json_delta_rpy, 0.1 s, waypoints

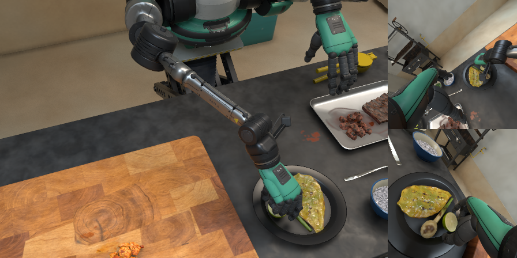R 759 -87 32, 4 -8 -100, 90 43 0, 40, tips 15 9 124, 15 85 126, 6 43 75, -10 40 66, -21 39 59. L 607 56 287, 0 0 -100, -100 0 0, 96, tips 15 12 123, 21 -106 124, 4 -106 125, -13 -107 122, -28 -104 102. Camera 1216 -484 935, -63 24 -74, 34 94 1

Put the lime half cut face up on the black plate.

{"right": {"position": {"x": -21.2, "y": -5.1, "z": 56.0}, "rotation": {"roll": 0.0, "pitch": -0.1, "yaw": 0.0}, "grip": 0.45, "thumb": {"thumb_x": 0.0, "thumb_y": -3.0, "thumb_z": 0.0}, "index": {"index_x": 0.0, "index_y": 3.0, "index_z": 0.0}, "middle": {"middle_x": 0.0, "middle_y": 0.0, "middle_z": 0.1}, "ring": {"ring_x": -0.1, "ring_y": 0.0, "ring_z": -0.7}, "little": {"little_x": 0.3, "little_y": 0.4, "little_z": -1.4}}, "left": {"position": {"x": -0.5, "y": -0.3, "z": 0.5}}}
